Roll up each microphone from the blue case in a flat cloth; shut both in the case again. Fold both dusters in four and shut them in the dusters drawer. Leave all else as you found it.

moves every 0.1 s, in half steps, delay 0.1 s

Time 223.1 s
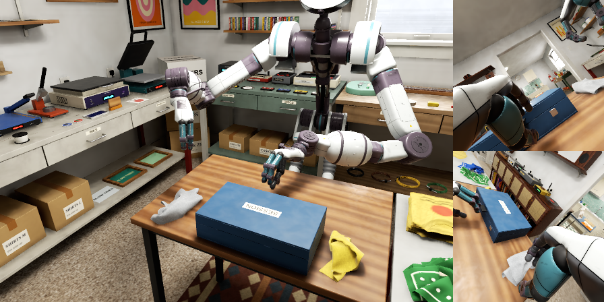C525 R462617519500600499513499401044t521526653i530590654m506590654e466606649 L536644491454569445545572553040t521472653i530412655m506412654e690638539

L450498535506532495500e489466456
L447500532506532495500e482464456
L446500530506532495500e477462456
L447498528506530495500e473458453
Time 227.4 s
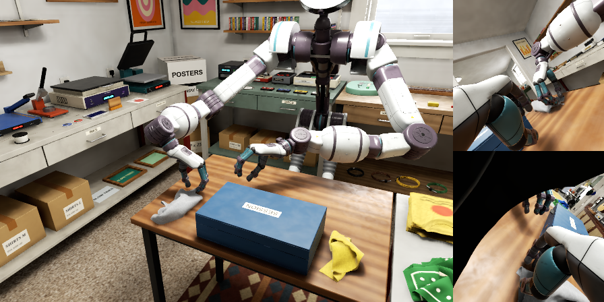C525 R467657507500600500593500462032t521532653i530584654m506585654e477609617 L515644505442577473570564533040t521472653i530412655m506412654e680622521

R501508502501500502500
R501510502
R501510502
R500510500
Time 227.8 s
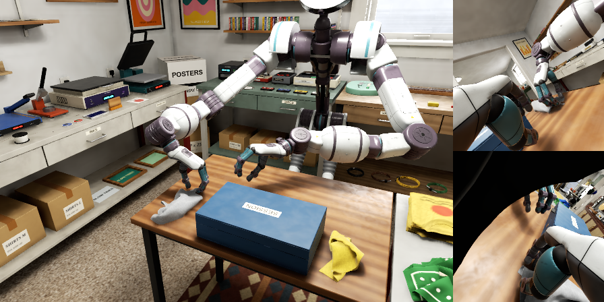C525 R467659507500600500593500462032t521532653i530584654m506585654e477610617 L515644505442577473570564533040t521472653i530412655m506412654e680622521

R500508500
hold
R500502500
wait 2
R500502500
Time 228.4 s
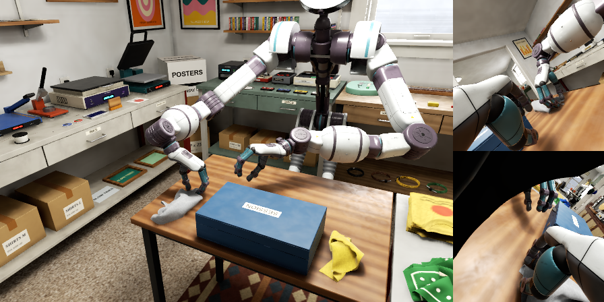C525 R467660507500600500593500462032t521532653i530584654m506585654e478610617 L515644505442577473570564533040t521472653i530412655m506412654e680622521

R500506500502500499500
R500508500
R500506500
R500504500
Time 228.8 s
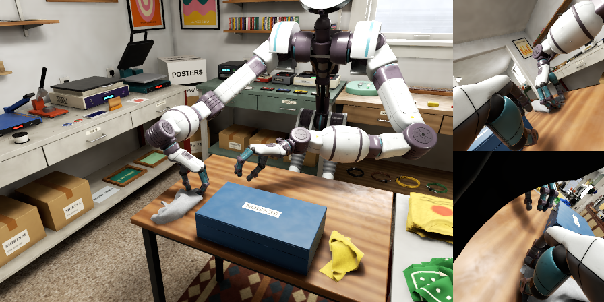C525 R467661507500600501593500462032t521532653i530584654m506585654e478611616 L515644505442577473570564533040t521472653i530412655m506412654e680622521

R500504500
R500506500
hold
R500504500
hold
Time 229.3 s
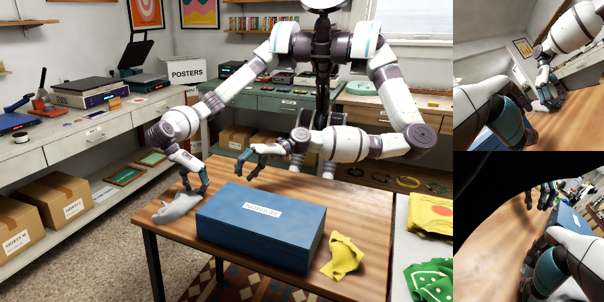C525 R467661507500600501593500462032t521532653i530584654m506585654e478611616 L515644505442577473570564533040t521472653i530412655m506412654e680622521

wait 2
Rt500502500i500497500m500497500
Rt500504500i500496500m500496500
Ri500495500m500496500
Rt500504500i500495500m500496500
Ri500495500m500496500
